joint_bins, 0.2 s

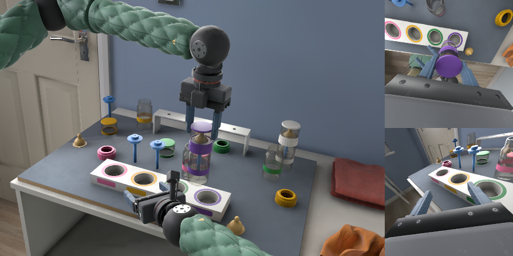R joints 87 55 -108 135 -16 -7 -89, 573 -1 74, 26 94 -22, 96 -27 -1, 86. L joints 112 22 -96 103 -70 88 -80, 682 -81 247, 0 0 -100, 33 -94 0, 55. Torso joints 487. Base. Camera 63 -633 675, 65 61 -45, 71 -70 6

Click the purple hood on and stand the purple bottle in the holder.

128 128 128 128 128 128 128 200 123 123 124 121 123 124 136 104 128 128 128 128
